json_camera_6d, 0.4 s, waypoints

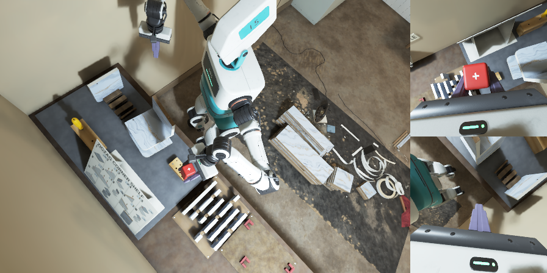R -234 -393 1108, -17 33 93, -97 -21 -11, 0. L -84 155 947, -54 46 71, -44 -87 22, 42. Base. Camera 1317, 18 -33 -93
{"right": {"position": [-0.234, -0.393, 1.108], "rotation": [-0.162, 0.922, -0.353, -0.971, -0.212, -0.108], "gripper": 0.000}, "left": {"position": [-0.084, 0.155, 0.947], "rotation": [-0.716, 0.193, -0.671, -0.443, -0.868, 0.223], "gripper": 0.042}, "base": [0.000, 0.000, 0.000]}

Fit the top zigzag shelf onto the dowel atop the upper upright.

{"right": {"position": [-0.234, -0.392, 1.108], "rotation": [-0.154, 0.923, -0.352, -0.973, -0.204, -0.111], "gripper": 0.000}, "left": {"position": [-0.082, 0.156, 0.946], "rotation": [-0.715, 0.193, -0.673, -0.443, -0.869, 0.221], "gripper": 0.032}, "base": [0.000, 0.000, -0.016]}
